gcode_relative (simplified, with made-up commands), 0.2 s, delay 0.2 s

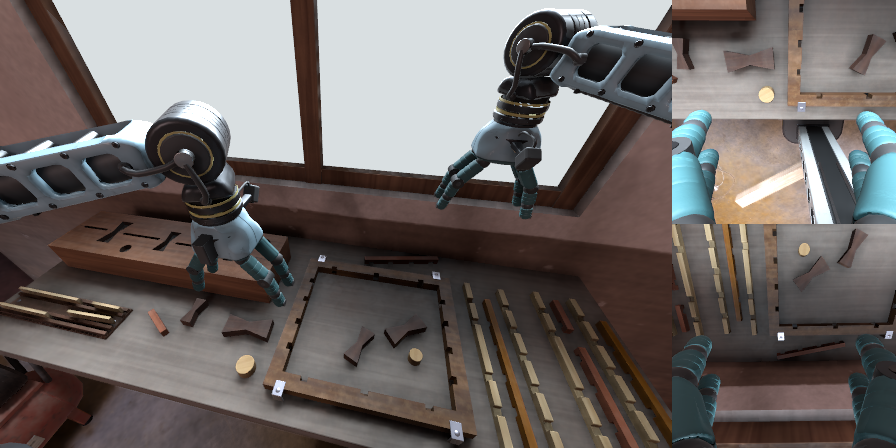R 550 -154 344, 0 0 -100, 0 100 0, 112, tips 19 -66 131, 19 66 131, -19 66 131, -19 -66 131. L 354 208 273, 0 0 -100, 0 -100 0, 112, tips 19 66 131, 19 -66 131, -19 -66 131, -19 66 131. Base. Head 12 39. Camera 140 15 590, 76 16 -63, 21 -98 0

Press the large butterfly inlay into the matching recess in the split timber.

T1 G91 G1 X-0.5 Y0.1 Z0.3
T2 G91 G1 X-0.5 Y0.1 Z0.2
M100 (base) 2.3 -2.1 0.0
